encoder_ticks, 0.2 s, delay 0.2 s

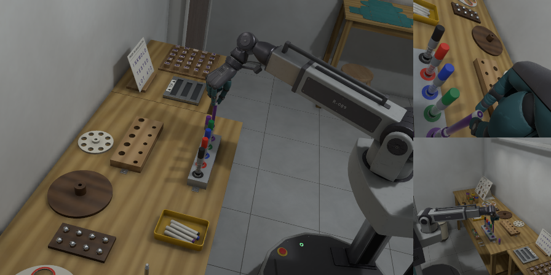R joints 34 97 95 34 -84 -70, 603 -240 201, -1 0 -100, 80 59 -1, 0, tips 15 40 121, 16 62 122, 7 33 70, -7 29 64, -17 31 56. Torso joints 614. Camera 711 992 1021, -6 -78 -62, -99 -3 13
2433,3149,95,2439,1091,1253,0,15,40,121,16,62,122,7,33,70,-7,29,64,-17,31,56,614

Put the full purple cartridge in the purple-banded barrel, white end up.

2432,3134,95,2440,1104,1245,0,16,52,116,18,50,119,7,32,70,-8,29,63,-16,31,58,614
